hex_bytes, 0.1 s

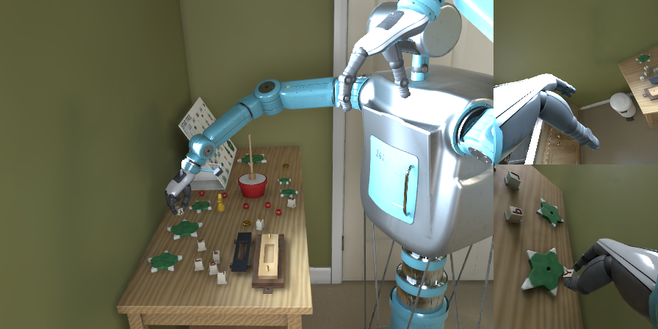R -267 665 1250, -13 98 16, -75 0 -66, 6, tips 15 31 124, 16 58 125, 7 45 63. L 202 190 717, 0 100 0, 94 0 33, 96, tips 15 12 123, 21 -106 124, 4 -106 125. Base. Camera 729, -3 38 92, 100 7 0

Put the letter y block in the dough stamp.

83D7D87F681F87B8B5FFF800800800800800800800800800800800800800800800000800800800800800800800800800800800800
